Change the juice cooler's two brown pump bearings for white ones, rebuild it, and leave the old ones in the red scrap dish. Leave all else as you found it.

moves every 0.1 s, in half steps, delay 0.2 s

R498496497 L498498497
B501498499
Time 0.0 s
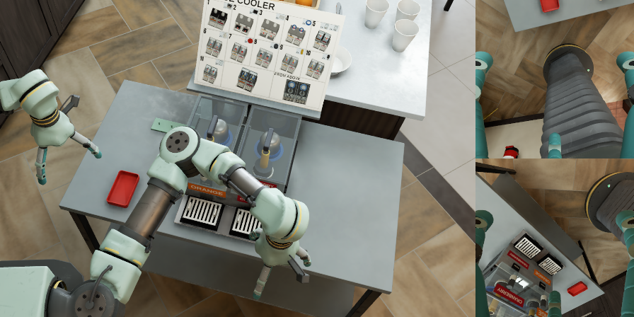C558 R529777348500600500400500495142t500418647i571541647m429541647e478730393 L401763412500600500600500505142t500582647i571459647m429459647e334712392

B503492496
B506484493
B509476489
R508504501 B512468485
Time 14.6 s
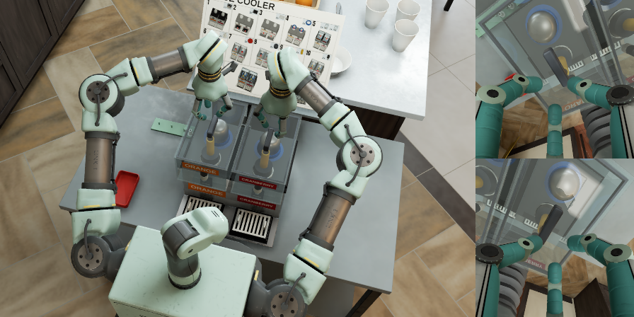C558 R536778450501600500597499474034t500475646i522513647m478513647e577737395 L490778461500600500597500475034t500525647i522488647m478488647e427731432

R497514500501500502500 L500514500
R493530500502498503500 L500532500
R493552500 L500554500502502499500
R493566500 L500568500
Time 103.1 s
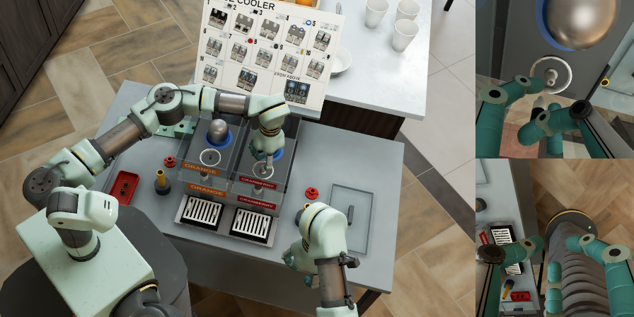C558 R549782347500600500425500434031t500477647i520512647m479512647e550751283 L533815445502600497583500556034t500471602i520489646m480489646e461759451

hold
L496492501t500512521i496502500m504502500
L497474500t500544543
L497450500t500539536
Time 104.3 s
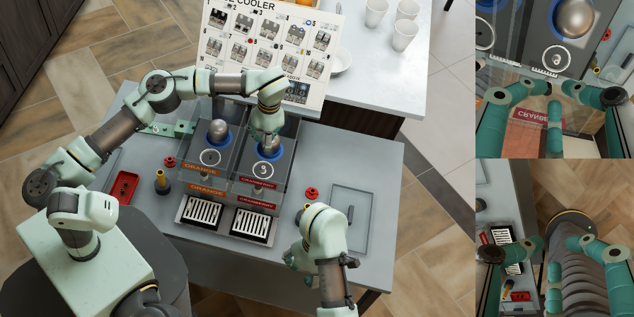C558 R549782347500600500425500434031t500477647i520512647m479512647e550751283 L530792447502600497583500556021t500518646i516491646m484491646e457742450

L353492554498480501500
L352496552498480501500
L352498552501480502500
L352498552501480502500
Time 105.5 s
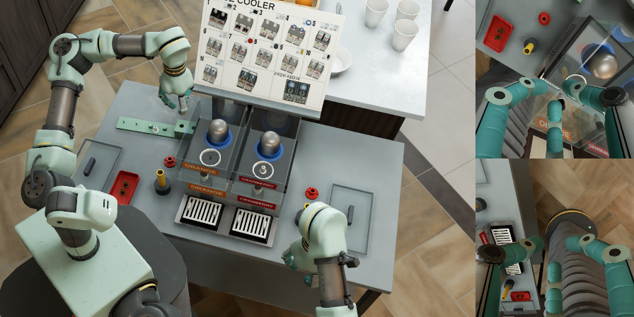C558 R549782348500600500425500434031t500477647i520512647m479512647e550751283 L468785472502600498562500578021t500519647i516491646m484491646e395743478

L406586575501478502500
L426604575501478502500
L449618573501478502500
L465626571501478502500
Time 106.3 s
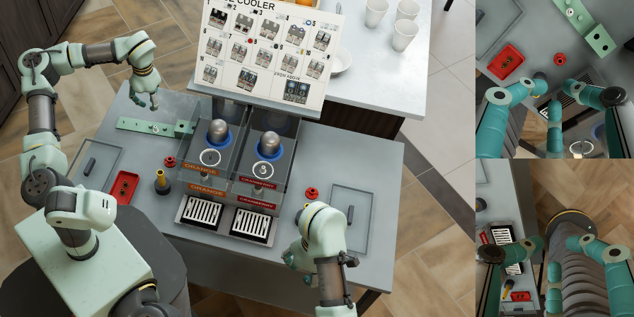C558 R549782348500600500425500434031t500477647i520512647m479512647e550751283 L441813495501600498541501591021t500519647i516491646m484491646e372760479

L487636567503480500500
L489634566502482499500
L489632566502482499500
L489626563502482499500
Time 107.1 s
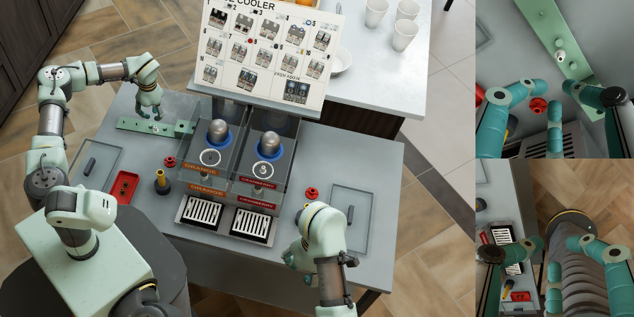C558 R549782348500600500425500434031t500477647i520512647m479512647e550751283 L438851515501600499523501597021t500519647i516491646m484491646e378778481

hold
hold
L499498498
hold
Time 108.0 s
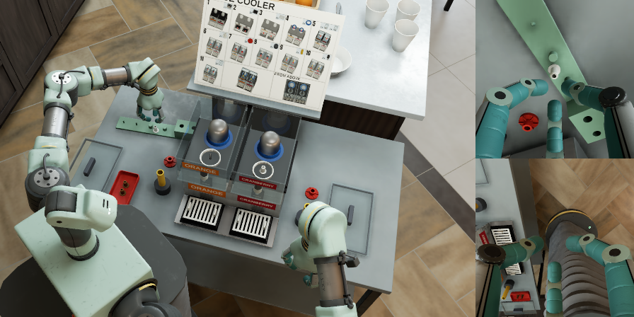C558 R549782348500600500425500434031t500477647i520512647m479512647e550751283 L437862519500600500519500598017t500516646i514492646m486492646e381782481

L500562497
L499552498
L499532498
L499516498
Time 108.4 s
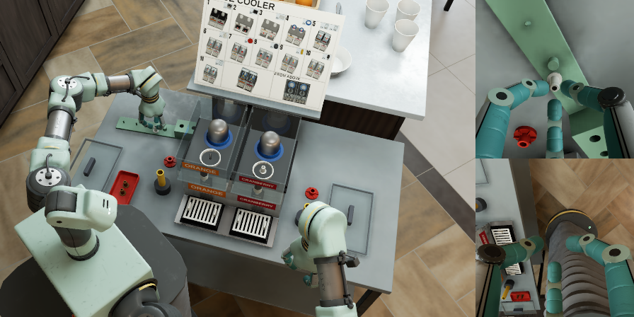C558 R549782348500600500425500434031t500477647i520512647m479512647e550751283 L438872519500600500519500598018t500517647i514491646m485491646e383787480

hold
hold
hold
hold
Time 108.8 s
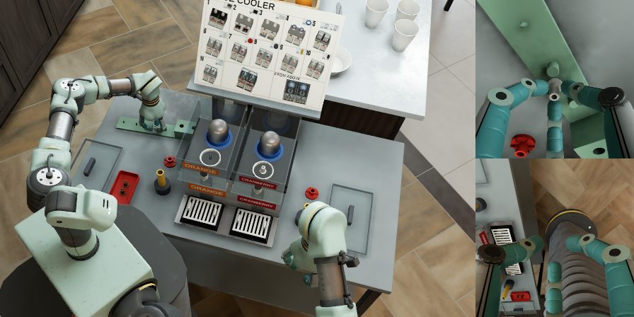C558 R549782348500600500425500434031t500477647i520512647m479512647e550751283 L438875519500600500519500598018t500517647i514491646m485491646e384789480

hold
L500496497
L502496496
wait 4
Lt500495500i496502500m504502500
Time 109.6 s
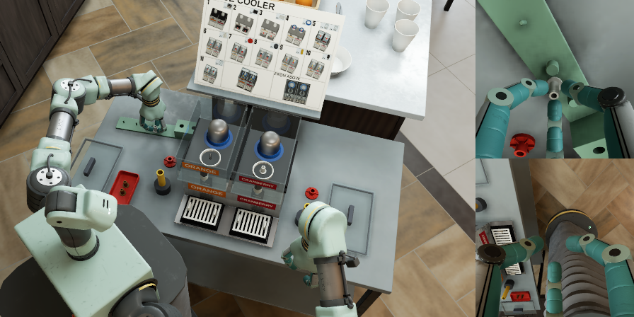C558 R549782348500600500425500434031t500477647i520512647m479512647e550751283 L438875519500600500519500598018t500517647i514491646m485491646e384789480

hold
Lt500495500i496503500m504502500
Lt500495500i496503500m504503500
Lt500499499i499501499m501501499
Lt500496498i495503497m505503497
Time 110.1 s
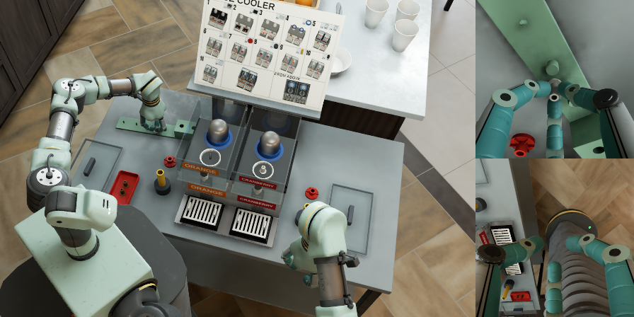C558 R549782348500600500425500434031t500477647i520512647m479512647e550751283 L438875519500600500519500598011t500513647i512493647m488493647e384789480

Lt500493496i491505494m509506494
Li491505495
L499490498t500493496m509505495
L499476498
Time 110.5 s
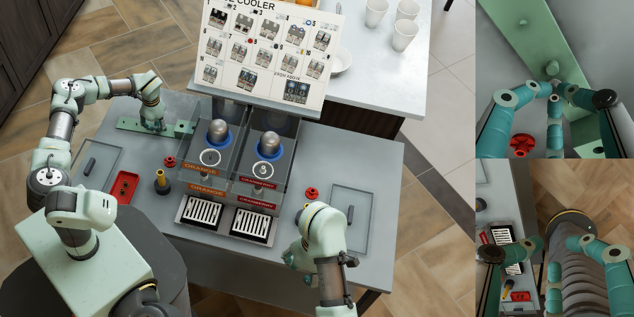C558 R549782348500600500425500434031t500477647i520512647m479512647e550751283 L438875519500600500519500598008t500511647i510494646m489493646e384789480

L499452496
L500424493
L499396486501502502500
L502374476501508502500
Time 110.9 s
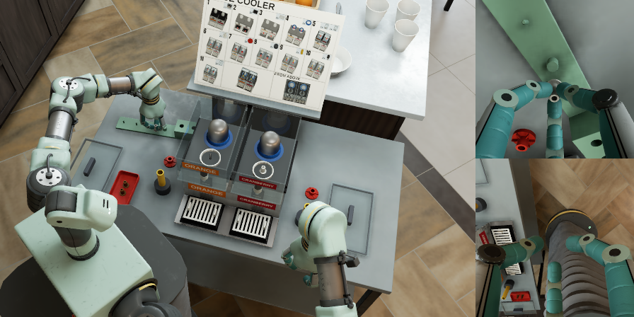C558 R549782348500600499425500434031t500477647i520512647m479512647e550751283 L438871518500600500519500598008t500511646i510494646m489493646e384788480

L504362462500514500500
L506358448500518500500
L506358438500522500500
L506360431498524501500
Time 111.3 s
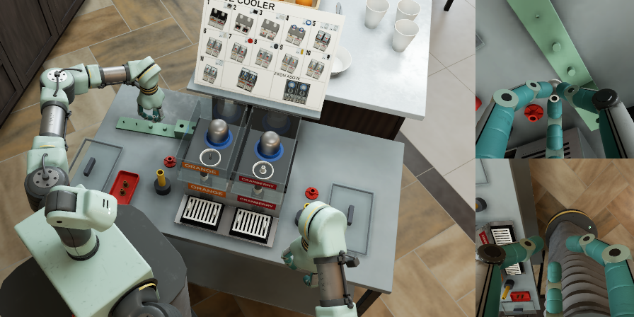C558 R549782348500600499425500434031t500477647i520512647m479512647e550751283 L439853515500600500523499597008t500511646i510494646m489493646e379780481

L508360427498526501500
L508362427498526501500
L510362426498526501500t500494497i491503496m509506495
L508362427498526501500
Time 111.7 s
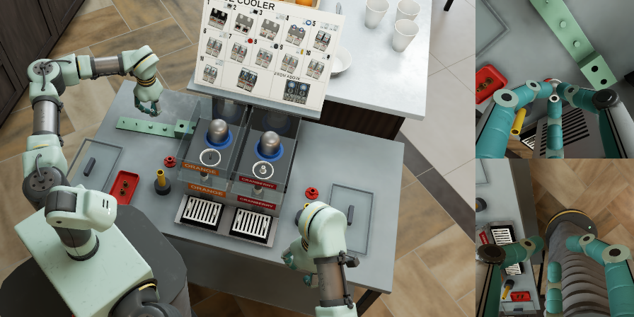C558 R549782348500600499425500434031t500477647i520512647m479512647e550751283 L440835506500600501533499594008t500511646i510494646m489493646e374771480

L511362424498526501500
L516364424500526500500e518428494
L526370421500526500500e531428495
L540378416500528500500
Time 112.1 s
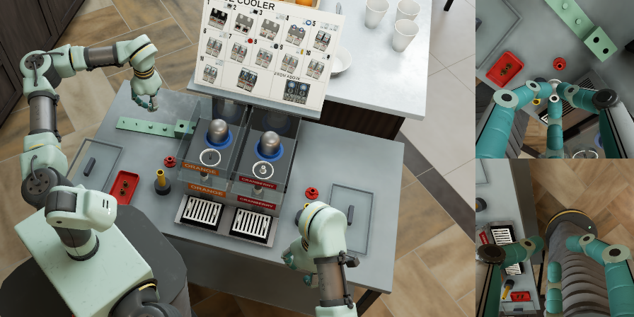C558 R549782348500600499425500434031t500477647i520512647m479512647e550751283 L441812494500600500547500588008t500511646i510494646m489494646e372762479

L557392413500530503500
L576408408498532501500
L595428410498532501500
L610450411500530500500
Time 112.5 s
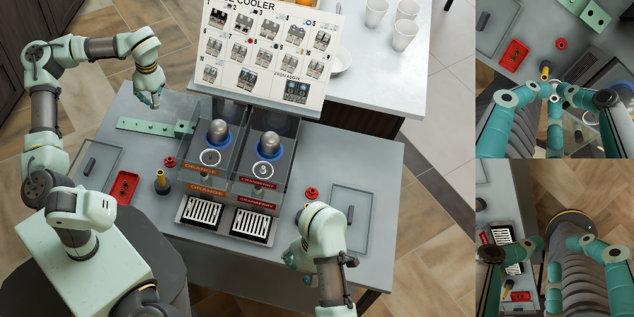C558 R549782348500600500425500434031t500477647i520512647m479512647e550751283 L448794482500600501560499580008t500511646i510494646m489494646e377751479

L621468415500528500500
L626484419500526500500
L629498422500526500500
L628512425500528500500
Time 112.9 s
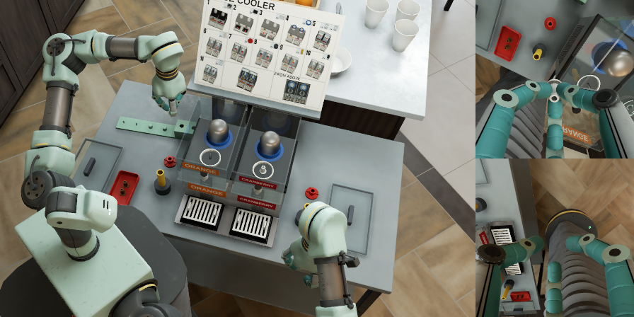C558 R549782348500600499425500434031t500477647i520512647m479512647e550751283 L464786469499600501572500570008t500511646i510494646m489494646e394743478

L616540431499526498500
L594574442499520498500
L563606461
L535626479
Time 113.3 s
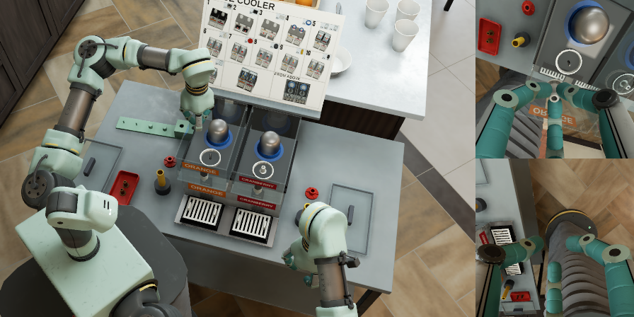C558 R549782347500600500425500434031t500477647i520512647m479512647e550751283 L484789457499600501581501559008t500511646i510494646m489494646e415741474

L513624490
L502608496m510504495
L496576498
L496544498
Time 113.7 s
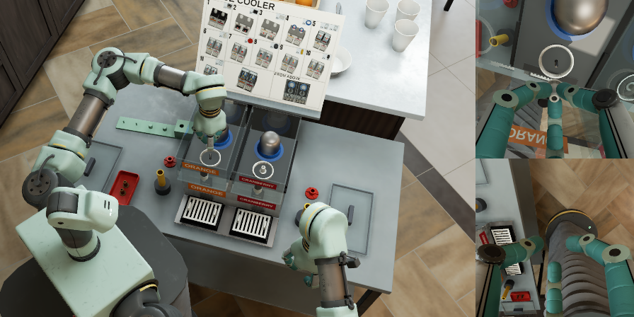C558 R549782347500600500425500434031t500477647i520512647m479512647e550751283 L490805454499600500583501556008t500511646i510494646m489494646e424752475

hold
hold
hold
hold
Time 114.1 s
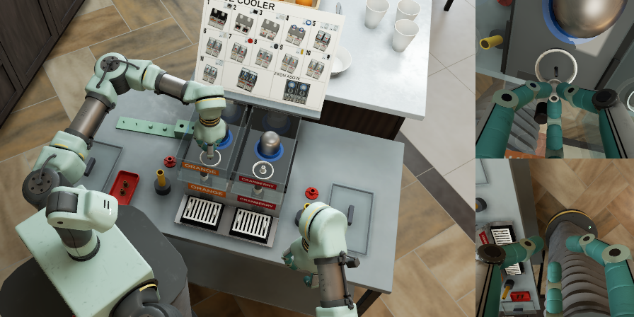C558 R549782347500600500425500434031t500477647i520512647m479512647e550751283 L490815453499600500583500556008t500511646i510494646m489493646e424758476

hold
hold
L497498502
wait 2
L496498501
hold
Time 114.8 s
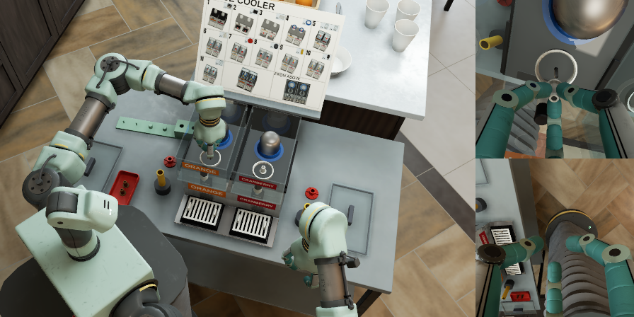C558 R549782347500600500425500434031t500477647i520512647m479512647e550751283 L490815454499600500583500556008t500511646i510494646m489493646e424759476

hold
L497498510497500500500
L500496517493500500500
L502496519m510506495
L500496513
hold
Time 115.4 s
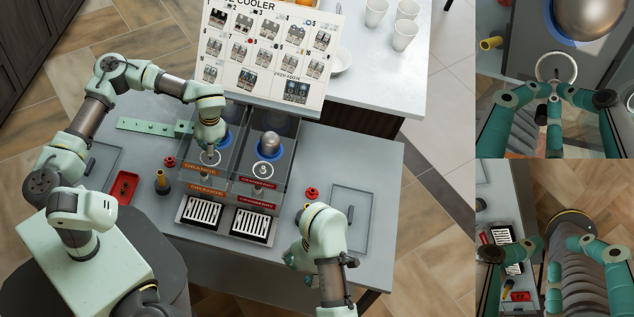C558 R549782347500600500425500434031t500477647i520512647m479512647e550751283 L490815454499600500583500556008t500511646i510494646m489493646e423759476

hold
hold
L499500498
L499504498
L499508498
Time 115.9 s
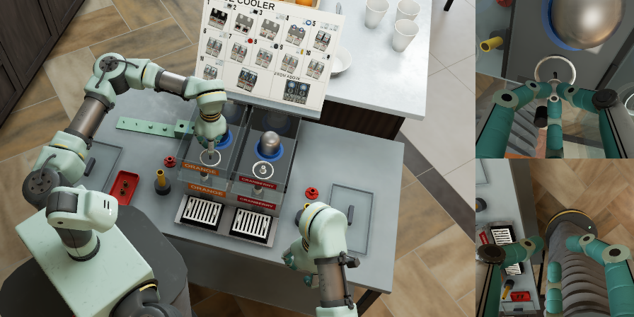C558 R549782347500600500425500434031t500477647i520512647m479512647e550751283 L490815456499600497583502556008t500511646i510494646m489493646e423759476

L499508498t499495498m510506494
L497510500
L496510498
L496514498
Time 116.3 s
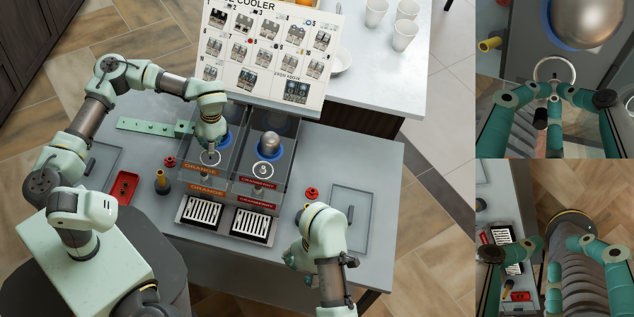C558 R549782347500600500425500434031t500477647i520512647m479512647e550751283 L491816456499600497583502556008t500511646i510494646m489494646e423760476

L497518500
L497520500
L497522500
L497522500
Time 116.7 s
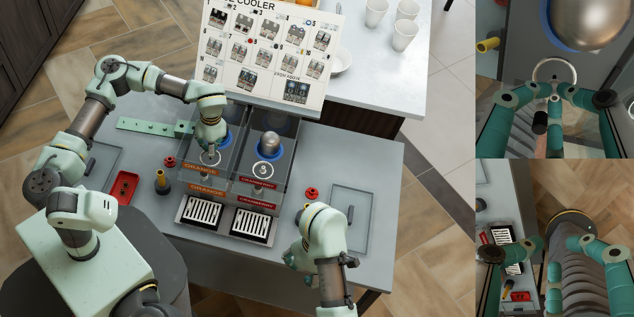C558 R549782347500600500425500434031t500477647i520512647m479512647e550751283 L491818456499600497583502556008t500511646i510494646m489494646e423761477

L497522500
L497522500500500500500
L497522500
L497516500
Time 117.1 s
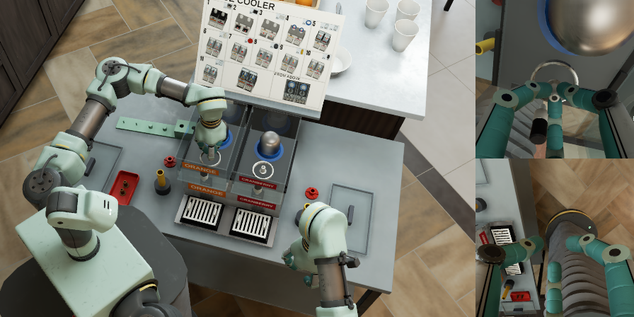C558 R549782347500600500425500434031t500477647i520512647m479512647e550751283 L491822456499600497583502556008t500511646i510494646m489494646e423763477

hold
hold
hold
hold
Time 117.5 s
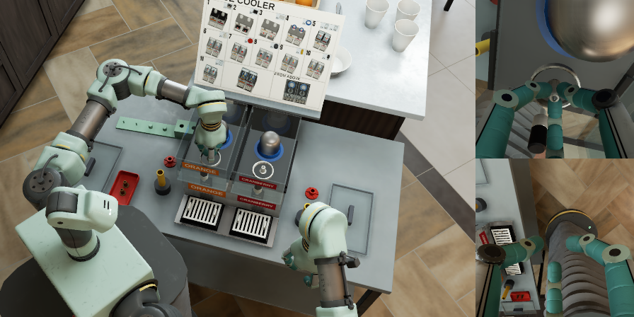C558 R549782347500600500425500434031t500477647i520512647m479512647e550751283 L491825456499600497583503556008t500511646i510494646m489494646e423765477

Lt500497499i496502498m505502498
Lt500499500i499500500m501500500
L497494500t500502500i501499500m499499500
L497492500t500503500i502499500m498499500
L497480500t500504499i503498499m497499499
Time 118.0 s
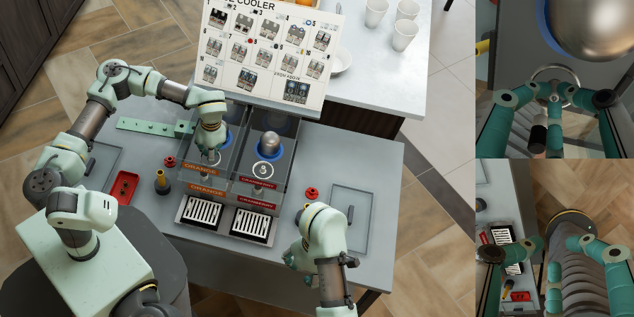C558 R549782347500600500425500434031t500477647i520512647m479512647e550751283 L491825456499600497583502556009t500512647i511493646m488493647e423765477

L497466500t500504500i503498500m497498500
L497444500t500504500m498499500
L497424500i502499500
L497396500i502499500
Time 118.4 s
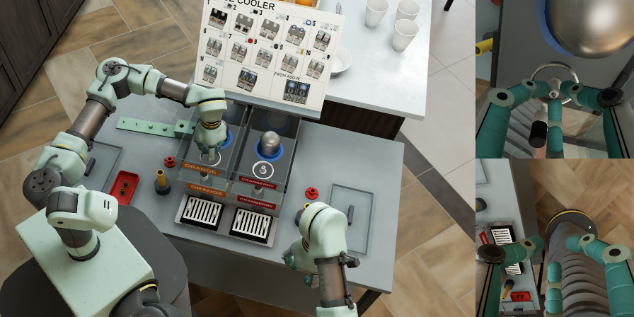C558 R549782347500600500425500434031t500477647i520512647m479512647e550751283 L491822456499600497583502556017t500516646i513491646m485491646e423764477

L494372499
L488356504
L474354509
L446372525500498500500
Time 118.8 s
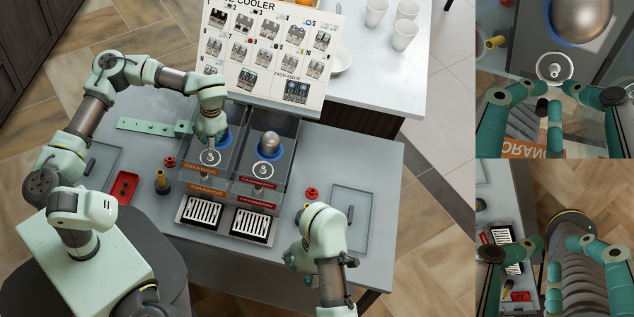C558 R549782347500600500425500434031t500477647i520512647m479512647e550751283 L491807456499600497583502556020t500518646i515490646m485491646e423755476

L415398540500496500500
L387434556500494500500
L369464565500494500500m499499500
L361488571500494500500
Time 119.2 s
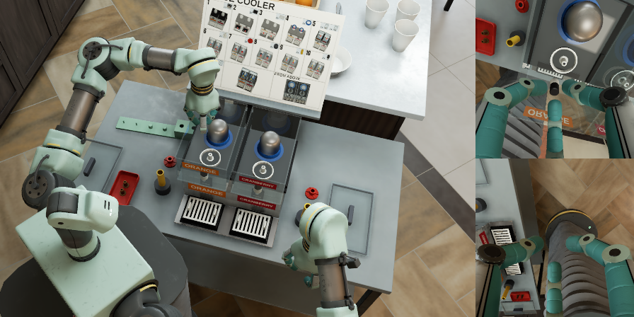C558 R549782347500600500425500434031t500477647i520512647m479512647e550751283 L483788460499600498582502557020t500518646i516490646m485491646e417743474

L359504572501494502500
L366520575501492502500
L373538577501492502500
L388560581501492502500
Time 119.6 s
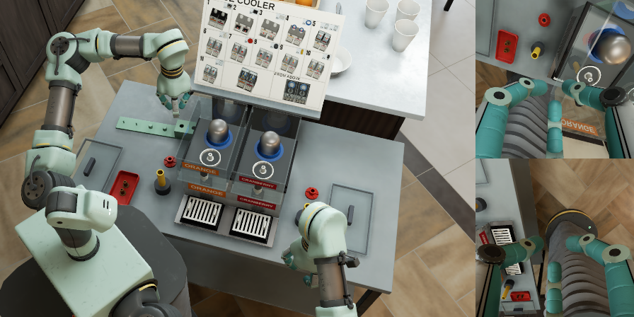C558 R549782348500600500425500434031t500477647i520512647m479512647e550751283 L463786471500600498580502560021t500518646i516490646m484491646e397742477

L404582582503492500500
L426604578503492500500
L443618575503492500500
L461630569
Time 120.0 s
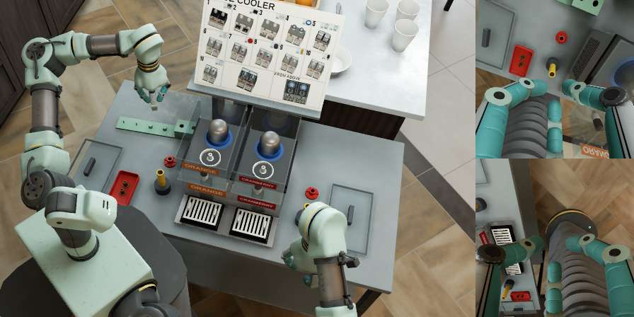C558 R549782347500600500425500434031t500477647i520512647m479512647e550751283 L446795484500600498578501563021t500518646i516490646m484490646e379748478

L473634565502494499500
L481638562502492499500
L484638562502492499500
L484640562502492499500
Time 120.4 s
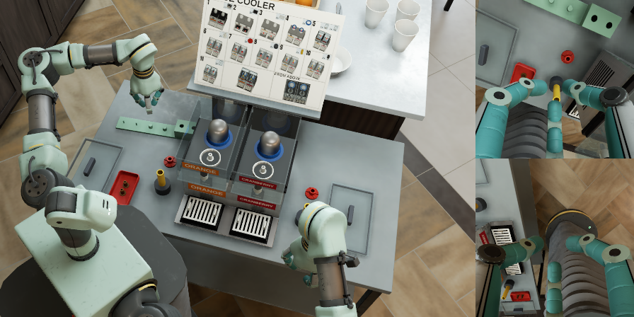C558 R549782348500600500425500434031t500477647i520512647m479512647e550751283 L440815495499600499575501566021t500518646i516490646m484490646e372758479

L484640562502494499500
L479638563504494499500
L474632562503496498500
L463610555505508494500
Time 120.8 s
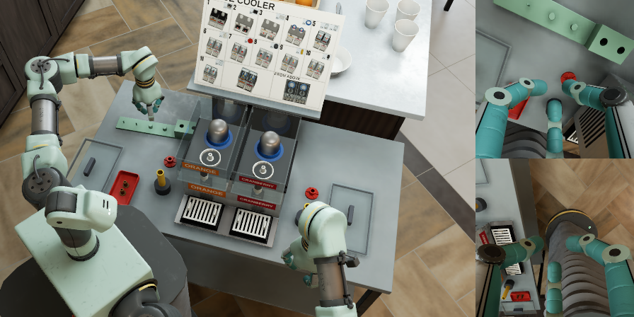C558 R549782348500600500425500434031t500477647i520512647m479512647e550751283 L438837504500600499573501569021t500518646i516490646m484490646e373768480

L455584546505522486500
L443558537508536481500
L435540533509542478500
L430532530509546476500
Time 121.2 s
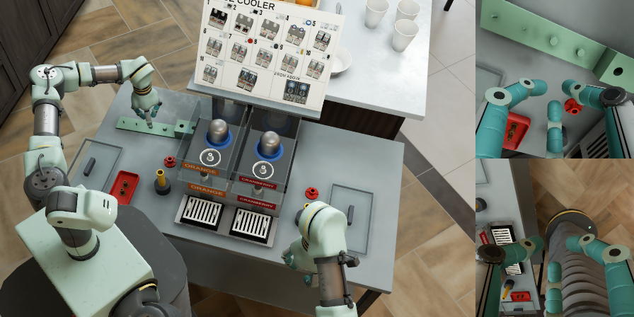C558 R549782348500600500425500434031t500477647i520512647m479512647e550751283 L434852512502600500575499567021t500518646i516490646m484490646e372776480

L427526529509548476500
L425526530509550476500
L424526529508550477500
L424526532508550477500
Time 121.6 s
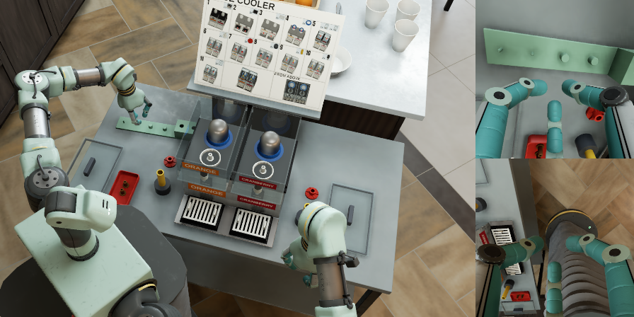C558 R549782348500600500425500434031t500477647i520512647m479512647e550751283 L424859518515599502588485545021t500518646i516490646m484490646e362778477

L424524532508550477500
L424524532509550476500
L425524530509548476500
L427526529508548477500
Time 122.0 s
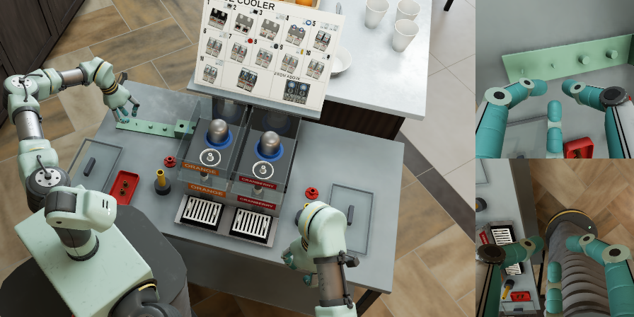C558 R549782348500600500425500434031t500477647i520512647m479512647e550751283 L413864523528596500594473520021t500518646i516490646m484490646e354780473

L429524528508546477500
L439520525507540480500
L453514520508532484500
L471508511506522491500
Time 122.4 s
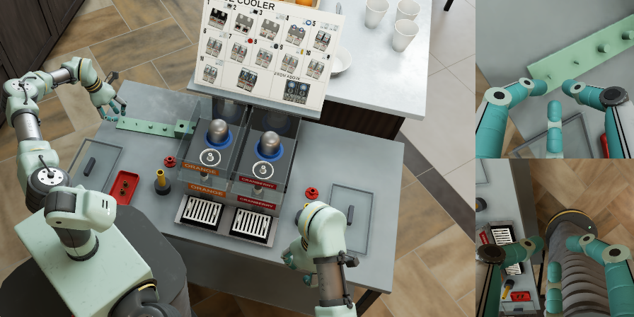C558 R549782348500600500425500434031t500477647i520512647m479512647e550751283 L402868528539592495592461496021t500518646i516490646m484490646e353783472

hold
hold
hold
hold
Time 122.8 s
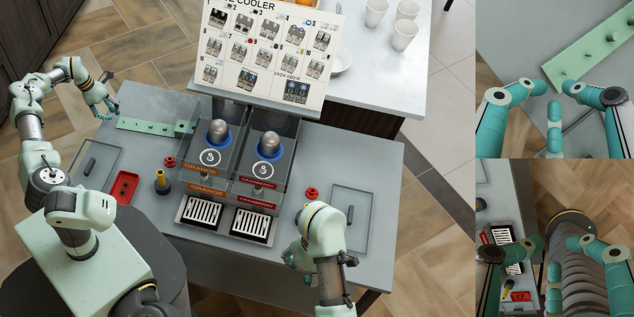C558 R549782348500600499425500434031t500477647i520512647m479512647e550751283 L397870530543590492589456484021t500518646i516490646m484490646e355786473

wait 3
L501496494
L502494493
hold
hold
L500496497
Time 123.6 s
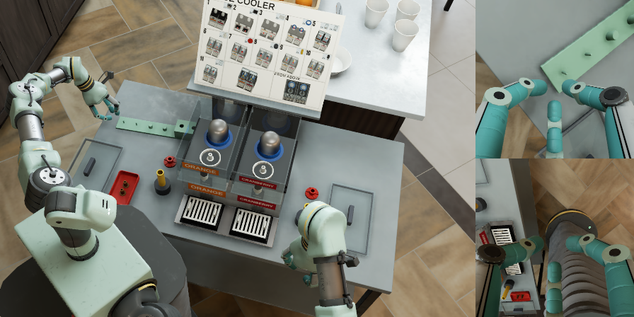C558 R549782348500600499425500434031t500477647i520512647m479512647e550751283 L397870530543590492589457484021t500518646i516490646m484490646e355786473

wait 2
L515506494t500499500i499501500m501501500
L528514491500500497500t500495499i495504498m506503498
L539526489t500499500i499501500m501501500
L539532489t500496499i495503498m505503498
